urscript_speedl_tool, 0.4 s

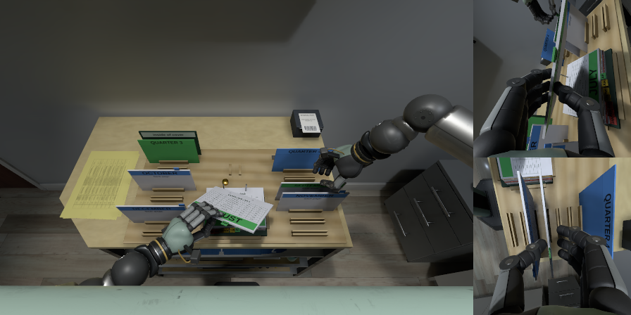R 272 603 348, -30 95 11, 3 -11 99, 16, tips 0 -18 145, 23 16 147, 0 16 147, -23 16 147. L -65 599 225, 72 24 65, 10 89 -44, 0, tips 0 9 143, 23 -6 146, 0 -6 146, -23 -6 145. Base. Head 0 55. Camera 793, 0 82 57, 100 0 0

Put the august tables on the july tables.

speedl(in_tool([-0.009, -0.003, 0.025, 0.01, -0.02, 0.00]), a=5) # right
rq_move(221) # right
set_thumb([0.000, 0.000, 0.000]) # right
set_index([0.000, 0.000, 0.000]) # right
set_middle([0.000, 0.000, 0.000]) # right
set_ring([0.000, 0.000, 0.000]) # right
speedl(in_tool([-0.012, 0.042, 0.056, 0.49, -0.35, 0.34]), a=5) # left
rq_move(255) # left
set_thumb([0.000, 0.000, 0.000]) # left
set_index([0.000, 0.000, 0.000]) # left
set_middle([0.000, 0.000, 0.000]) # left
set_ring([0.000, 0.000, 0.000]) # left
set_base([0.000, 0.000, 0.000])
set_head([0.00, 0.00])
